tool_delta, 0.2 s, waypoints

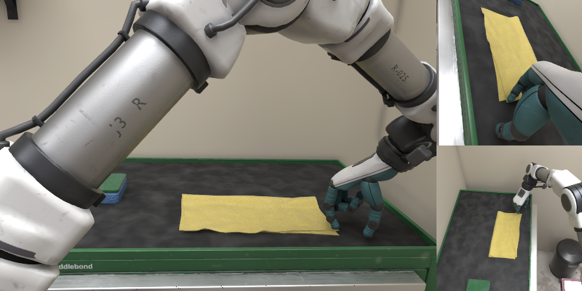R 245 306 567, 7 100 -5, -80 8 59, 25, tips 15 19 124, 15 75 125, 6 43 74, -10 41 66. Camera 324, 1 28 96, 100 -3 0

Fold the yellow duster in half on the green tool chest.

R500499486500500500501t500500500i500500500m500500500r500500500
